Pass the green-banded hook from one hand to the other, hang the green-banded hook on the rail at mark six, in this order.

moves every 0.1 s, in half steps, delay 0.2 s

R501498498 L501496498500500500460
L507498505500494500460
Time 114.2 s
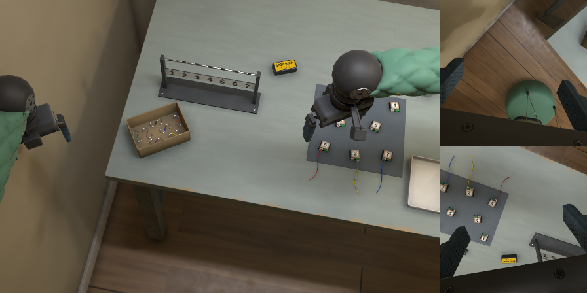C565 R570765383500600500408500461110e696707378 L411781376500600500592500539110e391748253

L518500515500482500460
L532506529500468500460
R503498499 L543512540500458500460
L550522547500450500460
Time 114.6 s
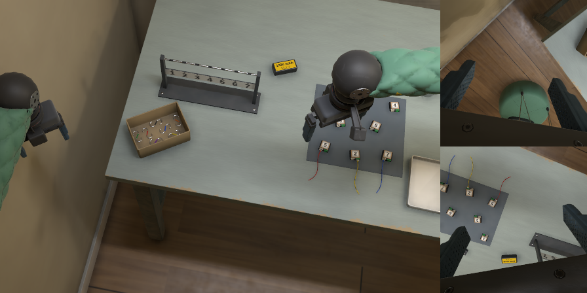C565 R570765383500600500408500461110e696707378 L413781379500600500588500548076e392749255

L553528550502446501477
L553534550502446501500
L550540549500448500500
L550548549500448500500
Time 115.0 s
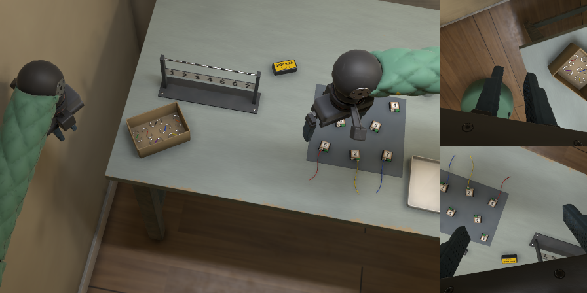C565 R570765383500600500408500461110e696707378 L424787390500600500564500577025e398755266

L550550547502448501500e552536561
L550556547502448501500e553534559
L550562549500448500500
L550568549500448500500
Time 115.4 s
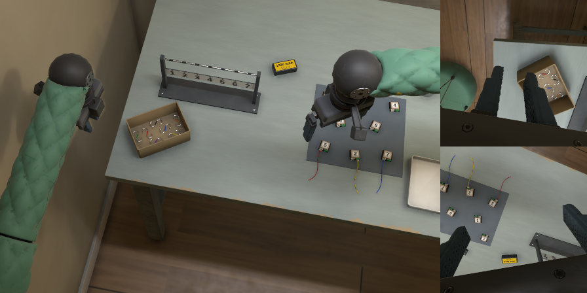C565 R570765383500600500408500461110e696707378 L434798401500600500529500596025e408763277

L552572550502448501500
L548574548501448503500
L549580546502448501500
L541568539502456501500e564528546
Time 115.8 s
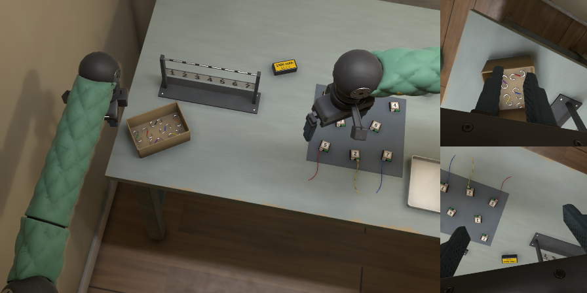C565 R570765383500600500408500461110e696707378 L445814412500600500490500600025e420771287

L528552528502468501500e551516539
L515530516502480501500e536508529
R498496495 L506512502
hold
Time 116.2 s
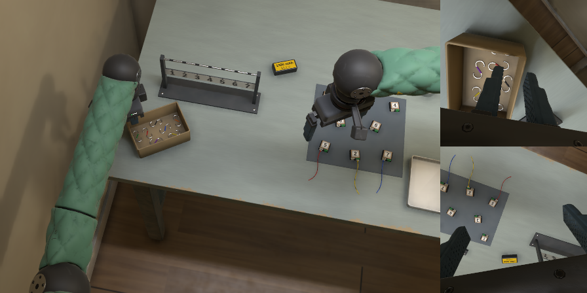C565 R570765383500600500408500461110e696707378 L453828420500600500462500592025e432778294

L499496497
hold
hold
hold
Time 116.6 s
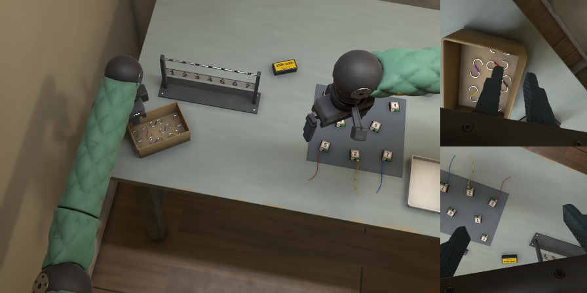C565 R570765383500600500408500461110e696707378 L454828421500600500460500592025e433779295

L498494495
hold
hold
hold
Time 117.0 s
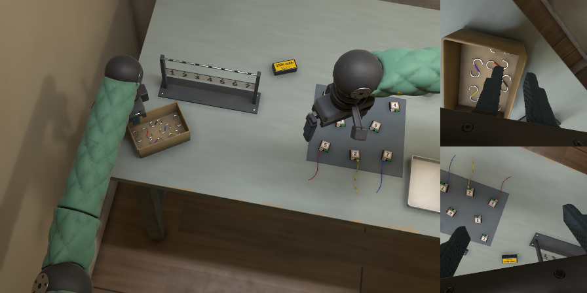C565 R570765383500600500408500461110e696707378 L454828420500600500460500592025e433779295

L494500504
L488506510
L484520513
L482536513500498500500
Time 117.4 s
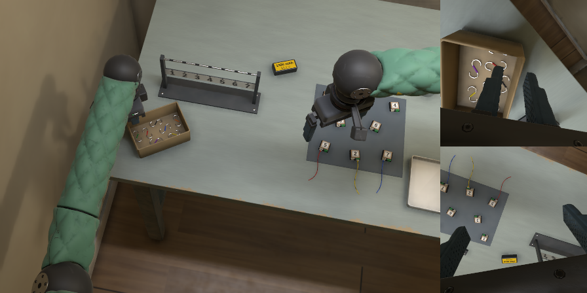C565 R570765383500600500408500461110e696707378 L453829421500600500460500592025e433778295

L486552508
L493558502
L498550499
L500532500
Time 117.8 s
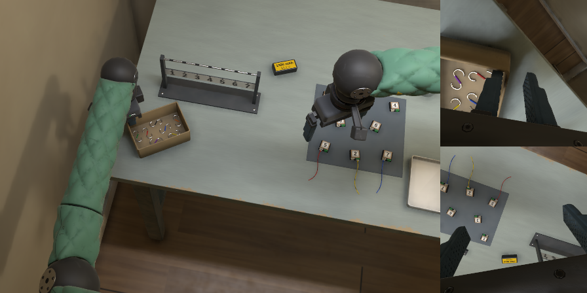C565 R570765383500600500408500461110e696707378 L450838424500600499460501591025e436779297

L498514499
L499502497
hold
L499498497
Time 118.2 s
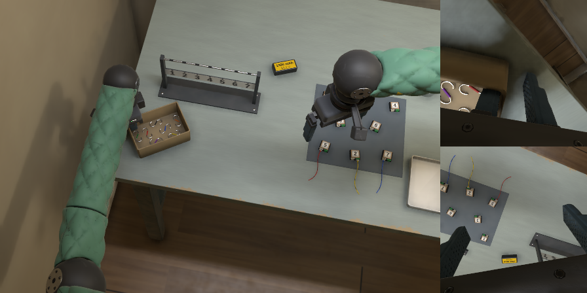C565 R570765383500600500408500461110e696707378 L450845424500600500460500591025e439782298

hold
L499502497
L498506499
L498506499
L499502497
L500496496
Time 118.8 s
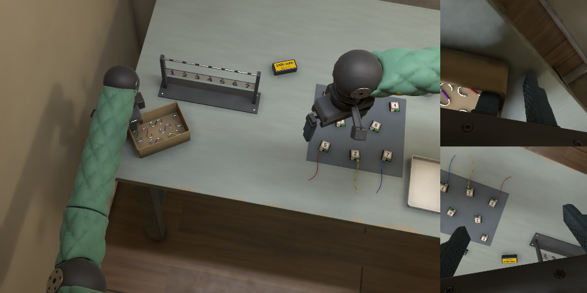C565 R570765383500600500408500461110e696707378 L450846425500600500460500591025e439782298

hold
hold
hold
hold
hold
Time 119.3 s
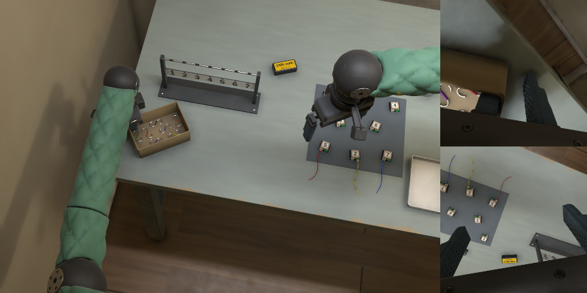C565 R570765383500600500408500461110e696707379 L450846425500600500460500591025e439782298

L499496497
L499494497
L503494493
L504496489
L503498486
L503498486
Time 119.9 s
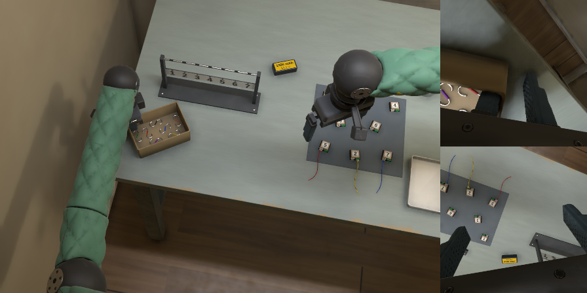C565 R570765383500600500408500461110e696707378 L450845424500600500460500591025e439782297

L504496491
hold
L501496498
hold
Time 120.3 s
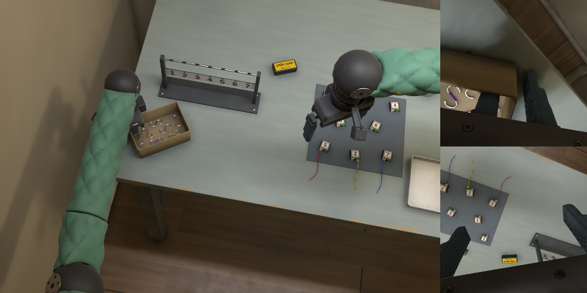C565 R570765383500600500408500461110e696707378 L451846422500600500460500591025e438783295

L499494497501500498508
L499482497
L499466497500500500515
L501438496
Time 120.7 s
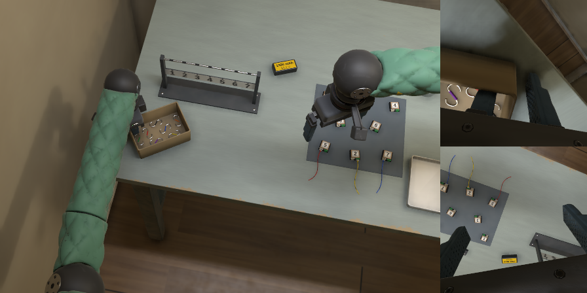C565 R570765383500600500408500461110e696707378 L451844422501600500460500591033e437783295

L504422491
L511434472
L519462456e483500483
L522496455501498498500
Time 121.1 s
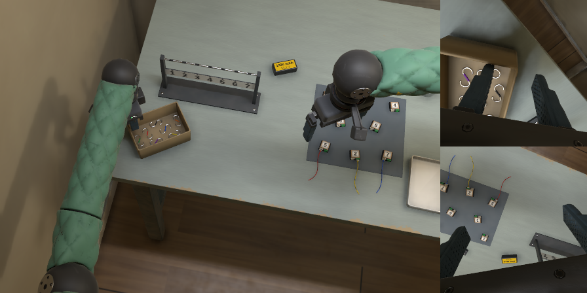C565 R570765383500600500408500461110e696707378 L452832421500600500460500591046e435781295

L517522461
L509548476
L503560493
L501554498
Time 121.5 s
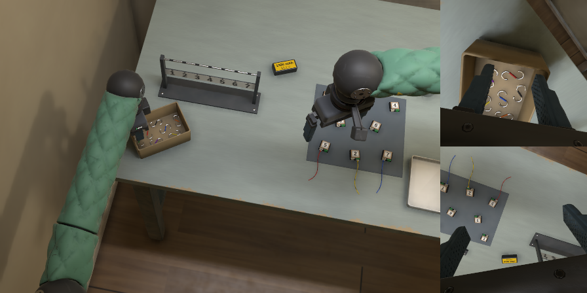C565 R570765383500600500408500461110e696707378 L456833413500600501459500591046e431784288

L501536498
L499516497
L497502497
L497496497
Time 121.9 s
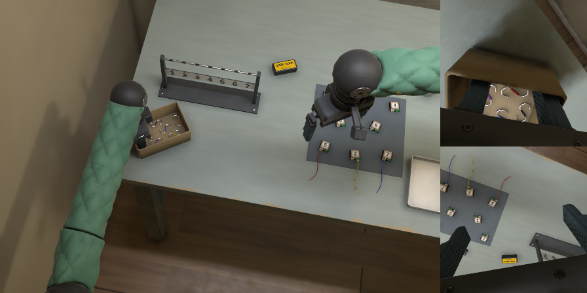C565 R570765383500600500408500461110e696707378 L456844413501600500459500591046e434788287

hold
L501498498500498500500
L501500496
L503504493499498502500
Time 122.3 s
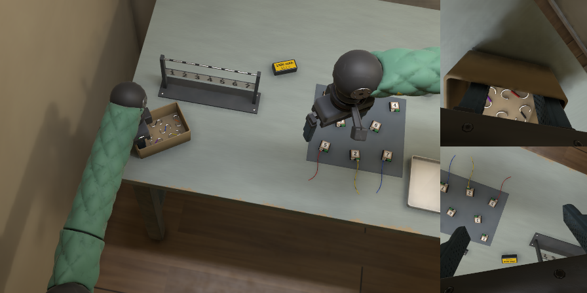C565 R570765383500600500408500461110e696707378 L456844413501600500458500591046e434788287

L502506490499498502500
L500504494500498500500
L500502496
L501500498
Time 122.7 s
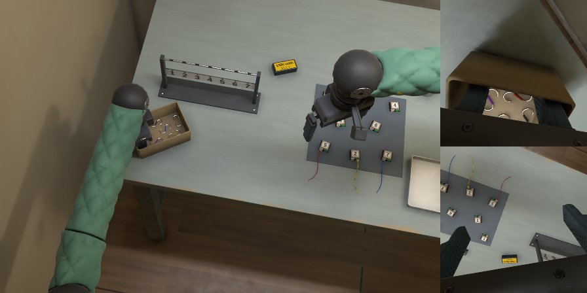C565 R570765383500600500408500461110e696707378 L456845412500600500457500590046e434789286

L501502498
hold
L499496497
hold
hold
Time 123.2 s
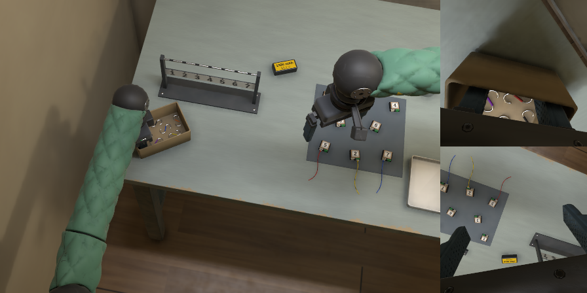C565 R570765383500600500408500461110e696707378 L456846412500600500457500590046e435789286

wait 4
L499498497500500500493
hold
hold
L499496497500500500493
hold
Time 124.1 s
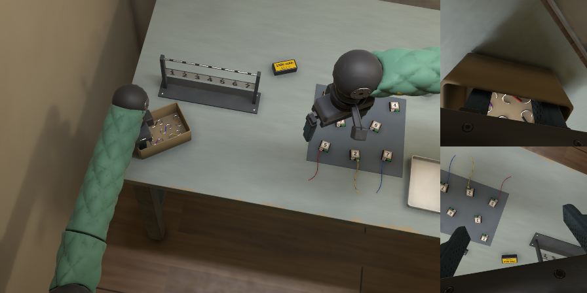C565 R570765383500600500408500461110e696707378 L456846412500600500457500590039e435789286

hold
L501496498
L501486498500500500493
L499472497500500500504
L499448497
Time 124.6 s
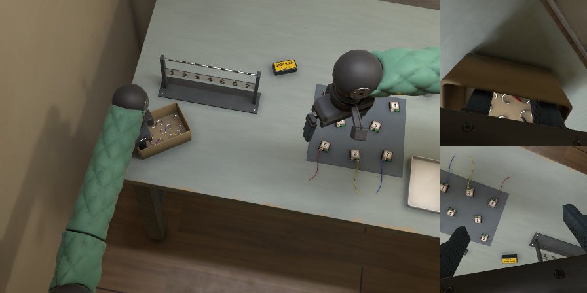C565 R570765383500600500408500461110e696707378 L456846412500600500457500590037e435789286

L499428497
L499418497
L500424496e492474521
L501454498
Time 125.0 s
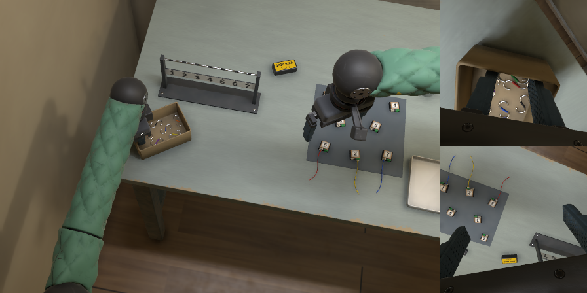C565 R570765383500600500408500461110e696707378 L456834412500600500457500590036e432786287

L499482497
hold
L499498497
R497498497500502500460 L501496498
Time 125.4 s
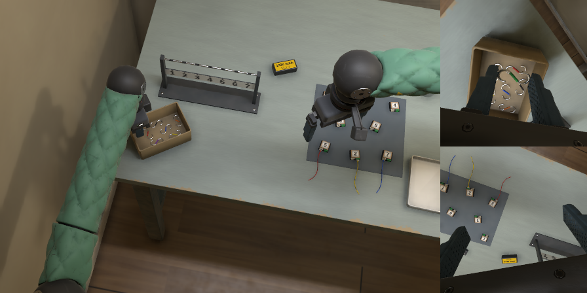C565 R570765383500600500408500461110e696707378 L456826412500600499457500590036e431783288

R490502498495508507460 L503490499504502500500
R478506502489516513460 L504482500508504501500
R463512507481526521460 L508476501517506500500
R451516511475532525460 L514474503523510500500
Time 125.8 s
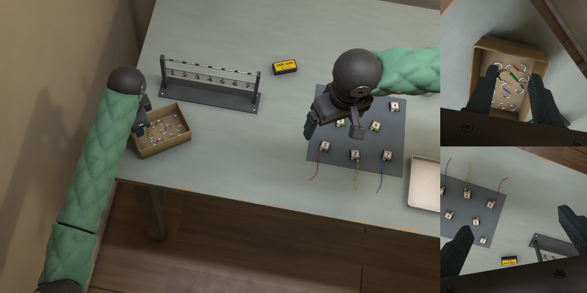C565 R569766384497600497406496465089e696708378 L457825412500600501458499591036e430783288

R448520512474536529464 L519474505530514501500
R446518513473538530500 L524474509534518500500
R446518513473538530500 L523476507537518499500
R444516513473538530500e499538497 L523474507537518499500
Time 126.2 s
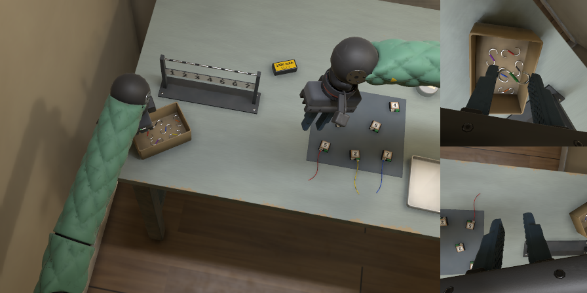C565 R558770387476596483404474491024e696714378 L460820413500598520466481592036e428785282

R446516513473538530500e497538497 L526476506537516499500e492514469
R445516515473538530500e497540497 L523474507536516501500
R444516517473538530500e495546496 L525474507536518501500
R446514518473538530500 L525472507536518501500
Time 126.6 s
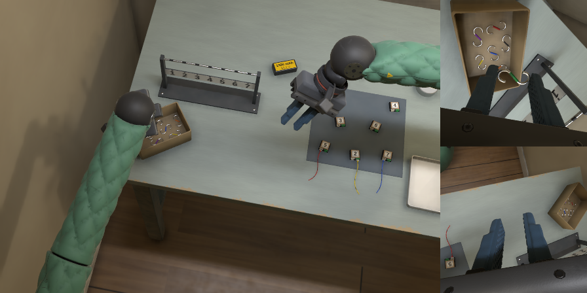C565 R547774390450583475414456524024e698721376 L466815415504589545477457587036e425789273

R448514519475538531500 L524472505535516498500
R448514519475538531500 L526472504535516498500
R447514520473540530500 L526472504536518501500
R447512520474538529500 L524472505536518501500
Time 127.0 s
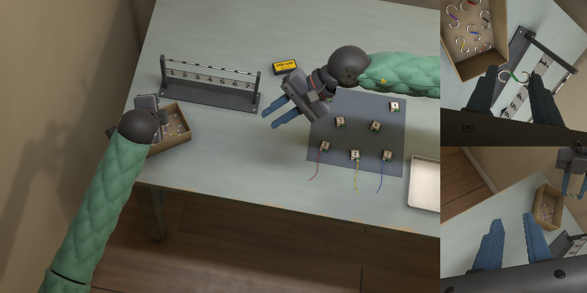C565 R535778395427564478436447556024e698730375 L471809417511575566488435575036e423792265

R447512520474538529500 L525472503537516499500
R446514522473538530500 L525470503537516499500e502512479
R449514521473538530500 L527470502536518501500
R452512520476538529500e465536508 L527470502536518501500
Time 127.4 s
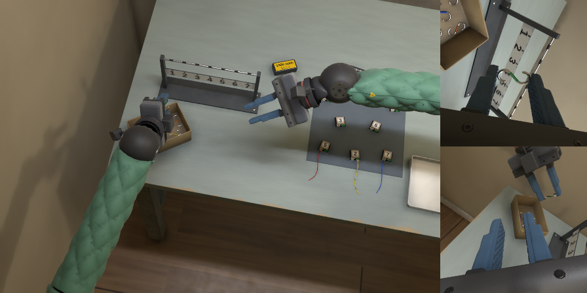C565 R524781400410543490467451580024e695740373 L477804419520555581497418557036e424796258

R457510518479534526500e460506521 L523474500532514500500
R461506513481528523500e454472536 L518478498526512499500
R465506514481526521500e448462540 L518478498524512499500
R462510520479532522500e442484534 L520474499528514500500
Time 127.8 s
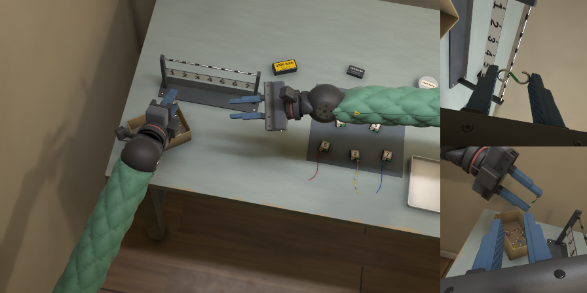C565 R515785405403524508498463593024e690744375 L483798419530534589503406535036e423798253

R457514522475536527500e435520524 L527472497534516500500
R457516524474538529500e435550514 L529468498536518501500
R459516523476538529500e436566505 L527472497532516500500
R468512518480532524500 L519478496523512500500
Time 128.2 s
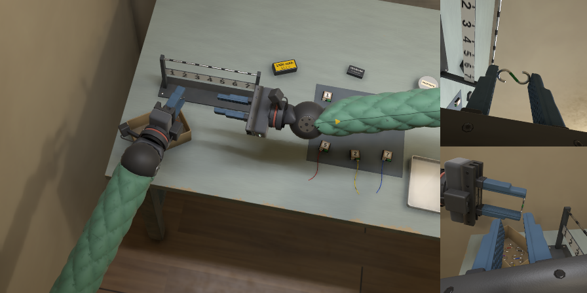C565 R507788410404509528526481595024e679739382 L488793420539514591506401513036e421796252

R479508511485522516500 L515486495515508499500
R490502503493512508500 L508490495508504501500
R496498499
hold
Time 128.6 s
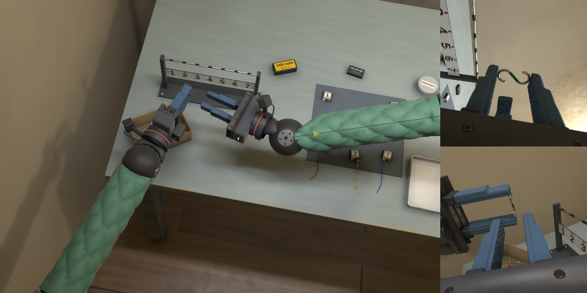C565 R500791414411501546546499589024e670749383 L491790420546500589506400497036e415788255

hold
R501496498
hold
R501494498
R500492496 L504498500
hold
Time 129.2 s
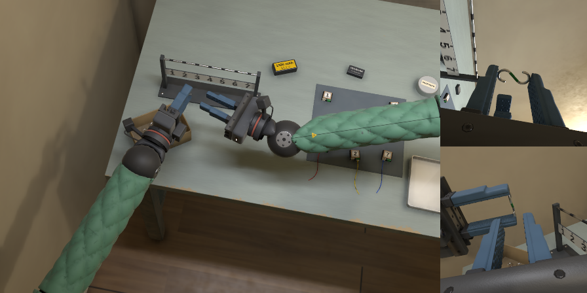C565 R500791415412500547547500588024e669750383 L491790419546500589507400496036e414788255

hold
L501496496
hold
R498498499
R492498505498500499500
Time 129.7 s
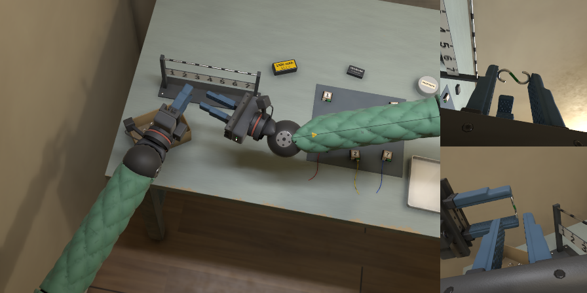C565 R500791414412500547547500588024e669750383 L492790420546500589507400496036e415788255

R484500509
R476500512499500497500
R473500513
R476498512
